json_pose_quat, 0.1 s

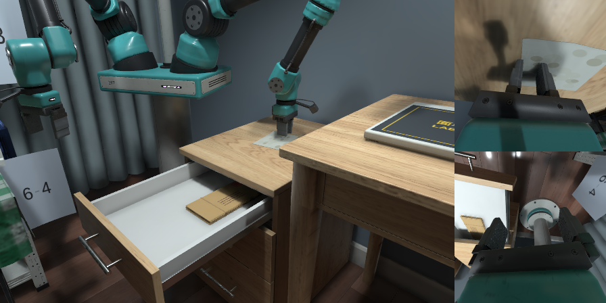R 585 20 751, 0 0 -100, 0 -100 0, 94. L 29 518 621, 0 0 -100, 98 -22 0, 27. Camera 1087 784 1011, -83 -39 -40, -42 91 -3
{"right": {"position": [0.585, 0.020, 0.751], "rotation": [0.000, 1.000, 0.000, 0.000], "gripper": 0.094}, "left": {"position": [0.029, 0.518, 0.621], "rotation": [0.002, 0.780, 0.625, 0.000], "gripper": 0.027}}

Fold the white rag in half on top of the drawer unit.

{"left": {"position": [0.030, 0.515, 0.619]}}
